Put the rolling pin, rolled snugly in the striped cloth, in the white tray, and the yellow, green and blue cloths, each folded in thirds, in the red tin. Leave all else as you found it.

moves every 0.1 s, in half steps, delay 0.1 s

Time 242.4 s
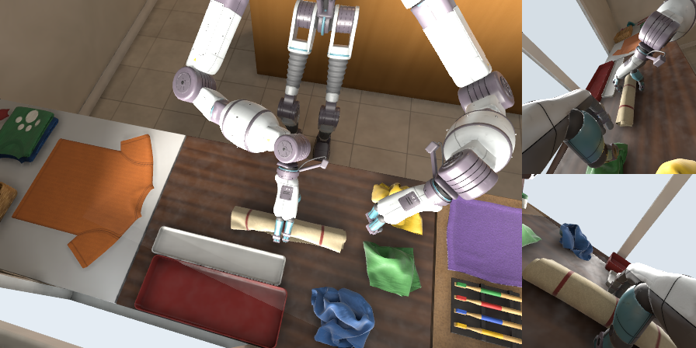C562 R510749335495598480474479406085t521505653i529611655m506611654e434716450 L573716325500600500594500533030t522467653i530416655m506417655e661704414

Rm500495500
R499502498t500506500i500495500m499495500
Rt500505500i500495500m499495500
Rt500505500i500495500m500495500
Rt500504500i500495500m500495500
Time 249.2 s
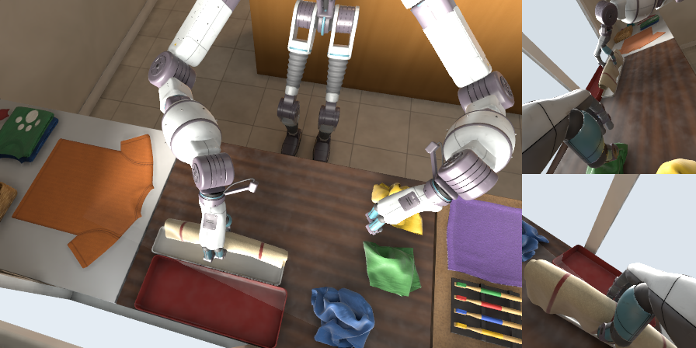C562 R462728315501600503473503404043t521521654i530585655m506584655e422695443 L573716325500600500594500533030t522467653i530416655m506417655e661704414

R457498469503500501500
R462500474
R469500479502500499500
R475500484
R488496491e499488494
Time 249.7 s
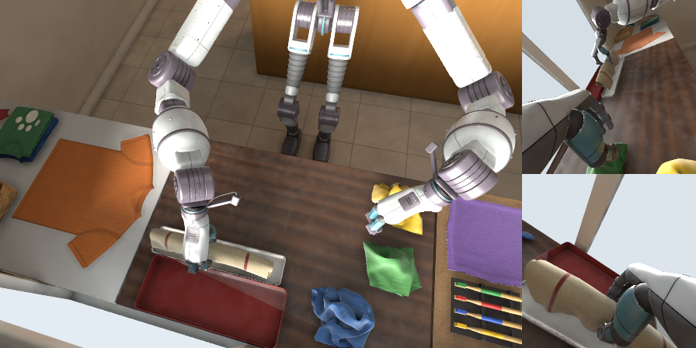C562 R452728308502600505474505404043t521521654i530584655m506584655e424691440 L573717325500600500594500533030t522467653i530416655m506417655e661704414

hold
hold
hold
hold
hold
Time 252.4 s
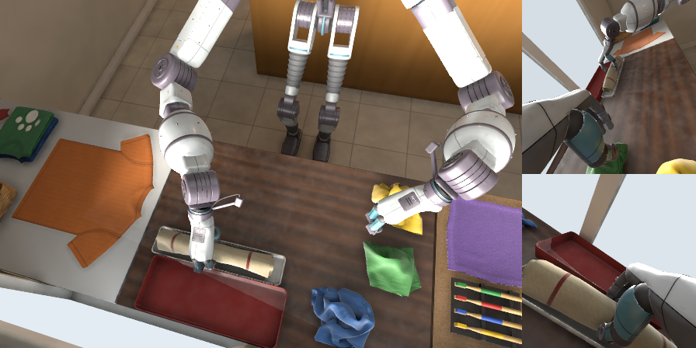C562 R453743312501600501475501403043t521521654i530584655m506584655e422699446 L573717325500600500594500533030t522467653i530416655m506417655e661704414

R503516505497500502500e495504507
R503518505
R500520504
hold
R498516501
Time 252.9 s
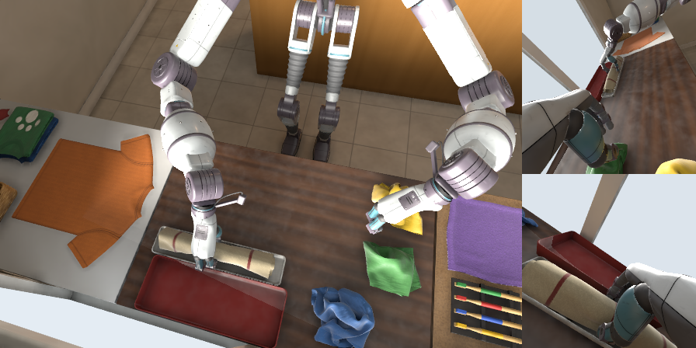C562 R453745313499600497475497403043t521521654i530584655m506584654e421700448 L573716325500600500594500533030t522467653i530416655m506417655e661704414

R497516499503500498500
R497514499
hold
hold
hold
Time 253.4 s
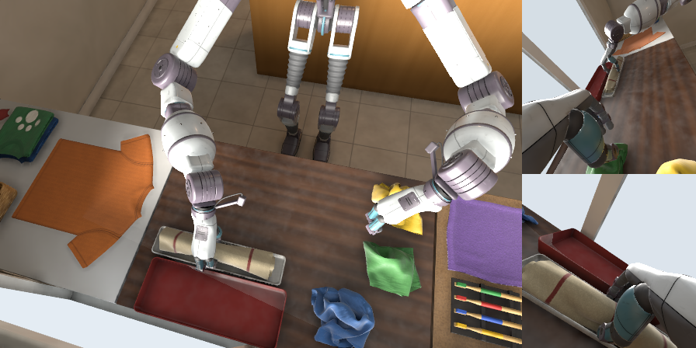C562 R453747313499600498475498403043t521521654i530584655m506584654e421701448 L573717325500600500594500533030t522467653i530416655m506417655e661704414

hold
hold
hold
Rt501515498i500496499m500499500
Rt498483499i500499500
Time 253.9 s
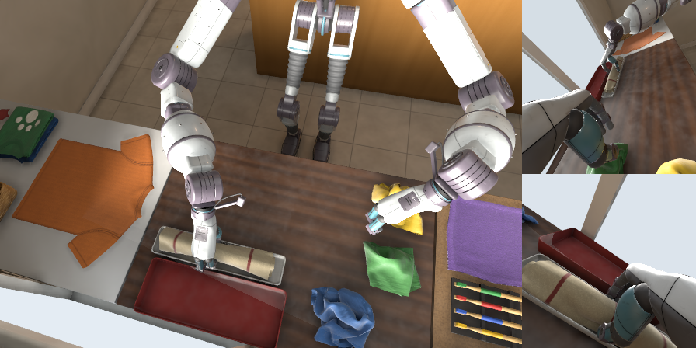C562 R453747313500600498475498403043t521521654i530584655m506584655e421701448 L573716325500600500594500533030t522467653i530416655m506417655e661704414

Rt497480499i500499500
Rt498484499i500499500m500499500
Rt500498500
R500504500t501506500
Rt501507500
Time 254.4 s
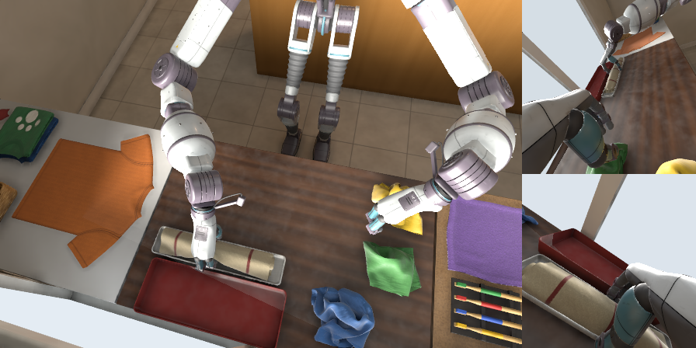C562 R453746313500600498475498403057t519507653i530584655m506584655e421701448 L573716325500600500594500533030t522467653i530416655m506417655e661704414

Rt500505500
Rt500503500
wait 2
R500492500
R500482500
R500472500
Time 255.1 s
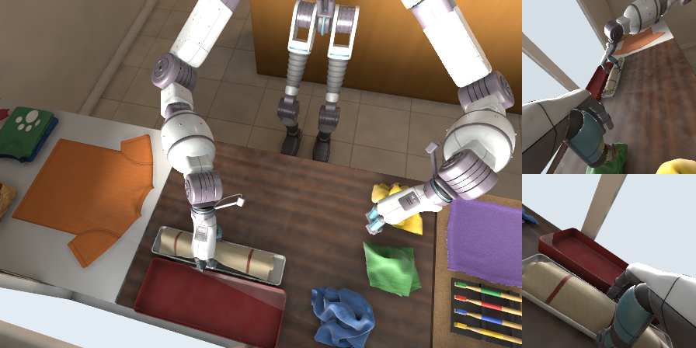C562 R453746313500600499475499403052t519512653i530584655m506584655e421701448 L573716325500600500594500533030t522467653i530416655m506417655e661704414

R501470502500502500500
R501468502
R501464502
R501462502
R500462504
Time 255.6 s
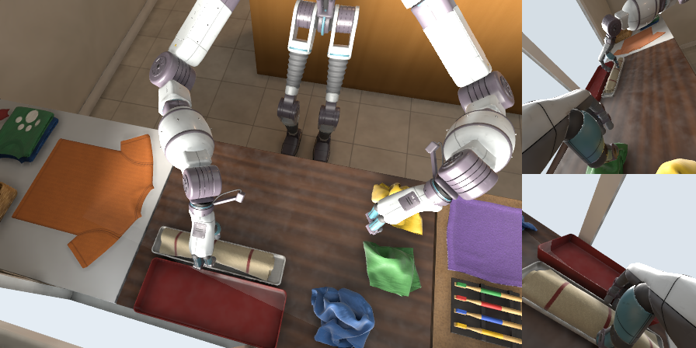C562 R453739313500600498474498403052t519512653i530584655m506584655e420698447 L573716325500600500594500533030t522467653i530416655m506417655e661704414

R505460516500496500500
R507456528500492500500
R511450542502488499500e466482522
R511448551502486499500e461478525
R511448556503486501500
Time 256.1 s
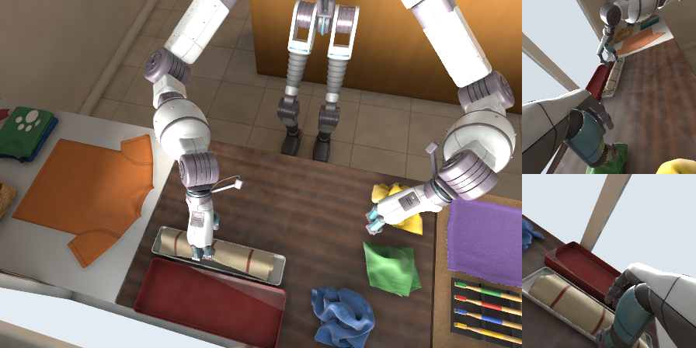C562 R455728318500600498478498402052t519512653i530584655m506584655e416695450 L573717325500600500594500533030t522467653i530416655m506417655e661704414

R512452553504486500500
R511460547503486498500
R508470534503490498500
R503484521502494499500
hold
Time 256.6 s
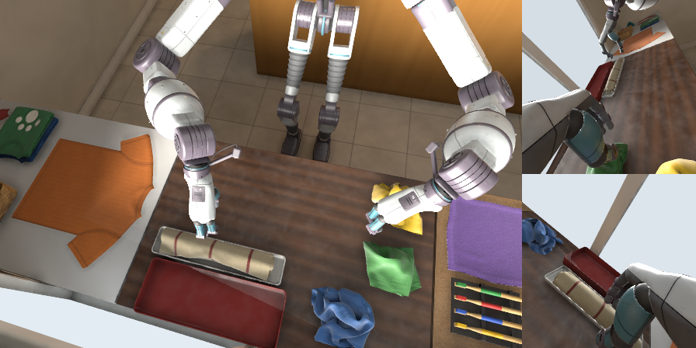C562 R457717330500600499489499401052t519512653i530584655m506584655e408692456 L573716325500600500594500533030t522467653i530416655m506417655e661704414

hold
hold
hold
R504498507500496500500t502510501i500511500m500511500 L507500508500492500500t500503500i500497500m500496500
R509496516500492500500t502506501i500514500m500515500 L514502517500486500500t500507500i500493500m500493500
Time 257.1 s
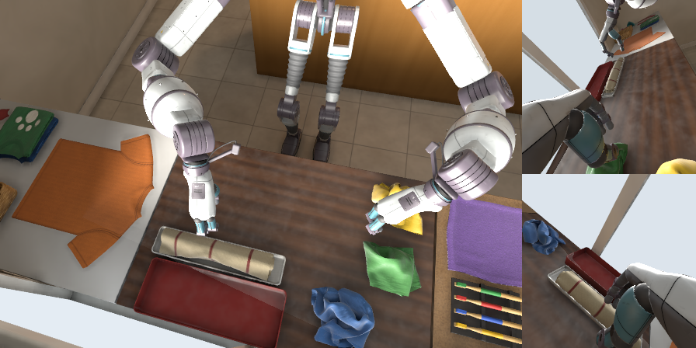C562 R458716331500600500491500400052t519512653i530584655m506584655e408691457 L573716325500600500594500533030t522467653i530416655m506417655e661704414

R514494524497488499500t502504500 L521502525500480500500t500510500i500490500m500490500
R518494527497486499500 L522502526500476500500t500511500i500489500m500489500
R517494529497484499500i500502500 L526502529500474500500t500511500i500489500m500489500
R518494531497482499500 L527502531500472500500t500512500i500489500m500489500
R520494535497480499500 L529504534500470500500t500510500i500491500m500491500
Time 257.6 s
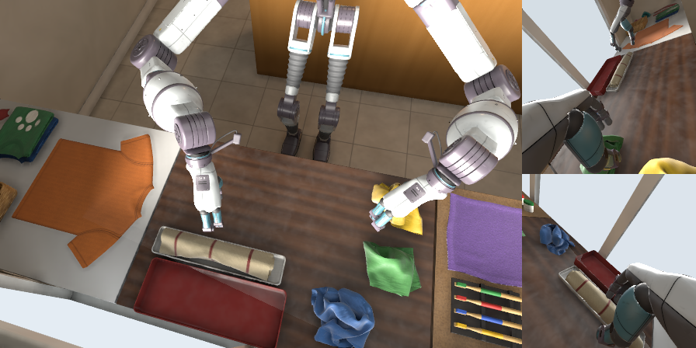C562 R461715337500600498502498400060t522518653i530598655m506598655e404692462 L579717331500600500586500551060t521482653i530401655m506401655e671705423

R521492536497480499500 L529504534498468501500i500495500
R521492536496480498500 L530504536498468501500
R520492535496480498500e480494525 L530504536500468500500
R520494535497480499500 L529506534500470500500
R521492532497482499500 L528506532500472500500
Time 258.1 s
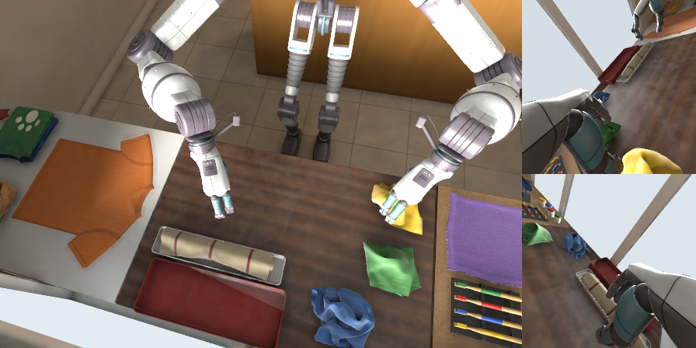C562 R467713346501600494520494402060t522518653i530598655m506599655e400692468 L586718340500600500568500573075t521490653i530395655m506394655e681704434

R520494530497482499500 L525508532500474500500
R520494530496484498500 L521510529502474499500
R518494527496486498500 L518514527502478499500
R516494523499488498500 L515518526500480500500
R516496521499488498500 L514528524500482500500
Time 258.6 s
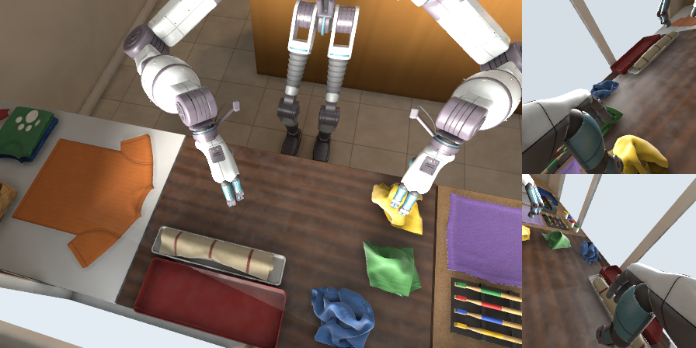C562 R471711353503600491532491406060t522518653i530598655m506599655e398692473 L592720347500600500552500586075t521490653i530395655m506394655e686703441

R517496518496488498500 L514540520500482500500
R514496517496490498500 L509546516502488499500
R512494514496490498500 L506546510501492497500
R510494510499490498500 L503544505
R511496507499490498500 L501542502
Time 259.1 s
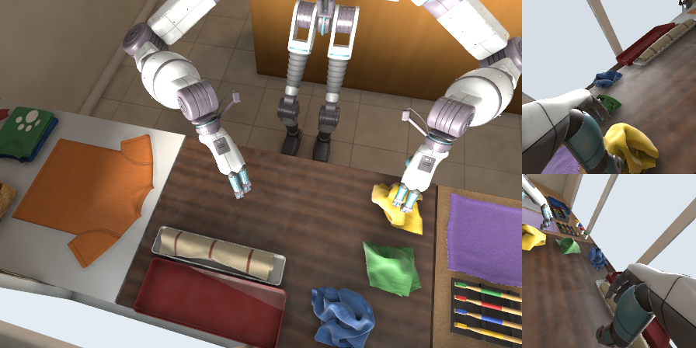C562 R475710358505599488542487410060t522518653i530598655m506599655e396692476 L595731351500600500540500592075t521490653i530395655m506394655e688707449

R510496506499492498500 L500540500
R510496506499492498500 L500536500
R507496505499494498500 L498530501
R506496503500494500500 L500522500
R504498502500496500500 L500512500
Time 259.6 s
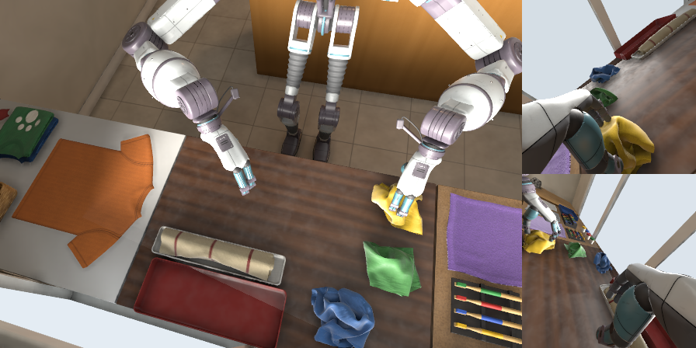C562 R478709359507599488547486413060t522518653i530598655m506599655e396692476 L595739352500600500540499592075t521490653i530395655m506394655e687709452

R502500499
hold
L500500500
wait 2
Lt500495500i500503500m500504500
L500502500t500493500i500505500m500505500
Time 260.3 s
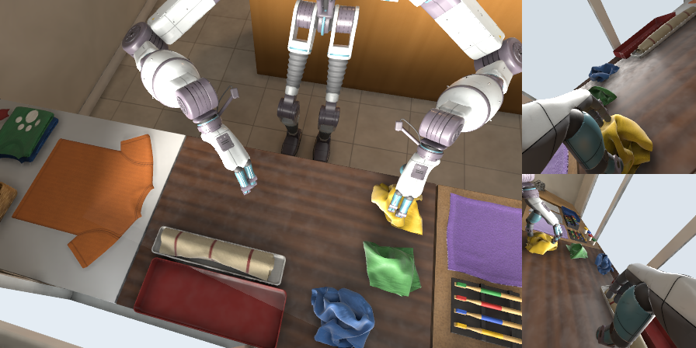C562 R478709359507599488549486414060t522518653i530598655m506599655e396692476 L595741352501600500540500592075t521490653i530395655m506394655e687710452

L501504502i500505500m500505500
L501506502t500495500i500505500m500505500
L501504502t500496500i500505500m500505500
L499504503i500505500m500505500
L499506503t500497500i500505500m500505500
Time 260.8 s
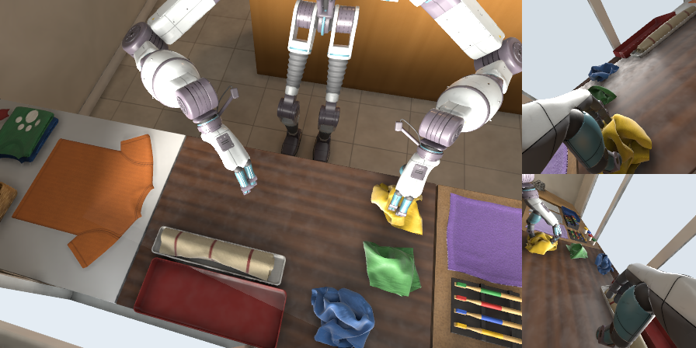C562 R478709359507599488549486414060t522518653i530598655m506599655e396692476 L595742352501600500540500592060t521482653i530402655m506402655e687710453

L501506502t500496500i500505500m500505500
L501504502i500505500m500505500
L501502502t500496500i500505500m500505500
Lt500496500i500505500m500505500
Lt500496500i500505500m500505500
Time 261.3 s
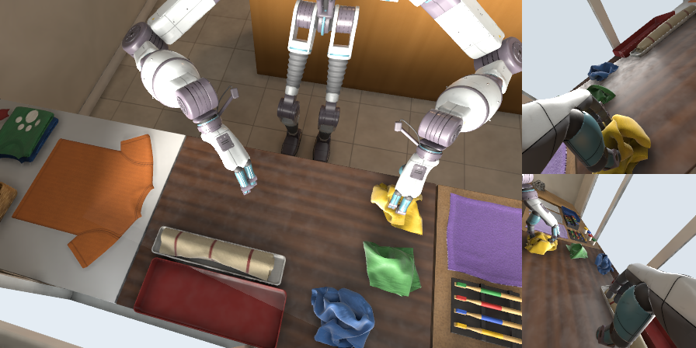C562 R478709359507599488549486414060t522518653i530598655m506599655e396692476 L595743352501600500540500592047t522477653i530410655m506409655e688710454

Lt500496500i500505500m500505500
Lt500496500i500505500m500505500
Lt500496500i500505500m500505500
Lt500496500i500505500m500506500
Lt500496500i500505500m500506500
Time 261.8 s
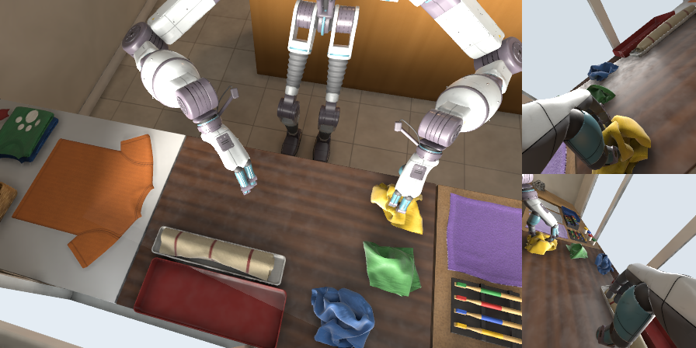C562 R478709359507599488549486414060t522518653i530598655m506599655e396692476 L595743352501600500540500592034t522471653i530417655m506417655e688710454

Lt500495500i500505500m500506500
Lt500495500i500505500m500506500
Lt499495500i500506500m500506500
Lt499495500i500506500m500506500
Lt500495500i500506500m500506500
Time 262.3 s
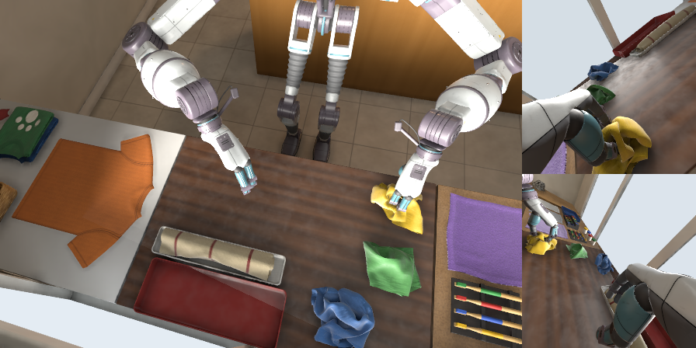C562 R478709359507599488549486414060t522518653i530598655m506599655e396692476 L595743352501600500540500592018t522465653i530425655m506426655e688710454

Lt500495500i500506500m500506500
Lt500495500i500506500m500506500
Lt500495500i500507500m500506500
Lt500494500i500507499m500506499
Lt500494500
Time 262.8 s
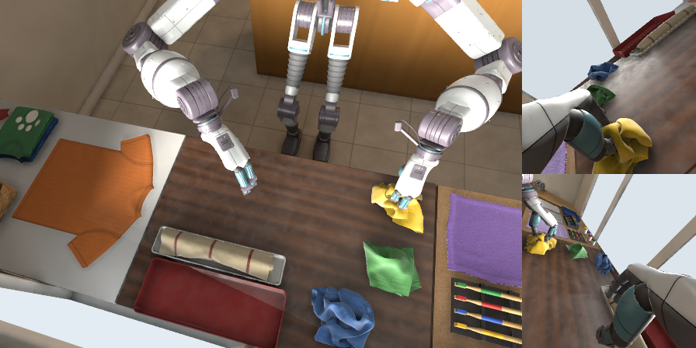C562 R478709359507599488549486414060t522518653i530598655m506599655e396692476 L595743352501600500540500592002t521458654i530434656m506436656e688710454

hold
Lt501486496i499510497m500506498
Lt502475491i499517493m501510495
Lt504466486i498523490m501512493
hold
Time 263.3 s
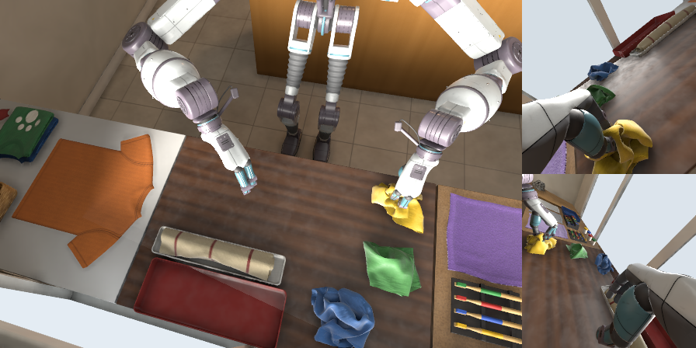C562 R478709359507599488549486414060t522518653i530598655m506599655e396692476 L595743352501600500540500592000t521458654i530438655m506437656e688710454

hold
hold
hold
hold
L499478498498500501500
L496452498
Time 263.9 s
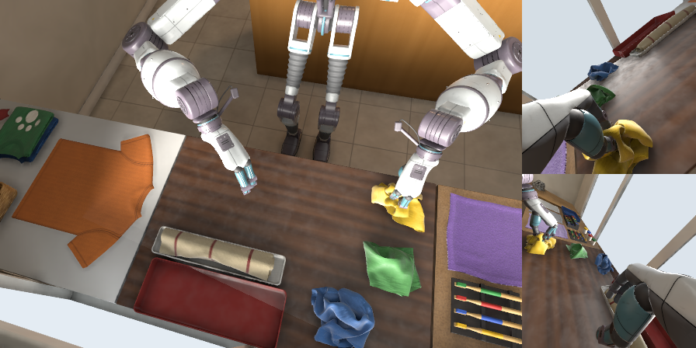C562 R478709359507599488549486414060t522518653i530598655m506599655e396692476 L595743352501600500540500592000t522457654i532438655m505438655e688710454

L494428497497500502500
L492420498497500502500
L492414498497500502500
L491412496497500502500
L491416496497500502500
